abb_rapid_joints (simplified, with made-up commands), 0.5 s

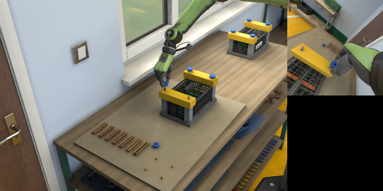R joints -53 94 66 27 90, 366 -628 196, 0 0 -100, 100 8 0, 13, tips 15 28 124, 15 67 125, 7 45 63, -10 43 56. Torso joints 889. Base. Camera 1449 209 1037, -62 -56 -55, -64 77 -6
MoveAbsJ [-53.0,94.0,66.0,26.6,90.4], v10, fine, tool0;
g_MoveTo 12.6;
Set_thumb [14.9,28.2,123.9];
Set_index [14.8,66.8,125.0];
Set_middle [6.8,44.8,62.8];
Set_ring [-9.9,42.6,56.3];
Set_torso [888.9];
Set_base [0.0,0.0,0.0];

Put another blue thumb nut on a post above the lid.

MoveAbsJ [-53.0,94.1,65.9,26.6,90.5], v10, fine, tool0;
g_MoveTo 0.0;
Set_thumb [16.1,38.4,121.3];
Set_index [16.3,56.3,122.2];
Set_middle [6.8,44.8,62.7];
Set_torso [881.8];
Set_base [0.1,0.0,0.0];
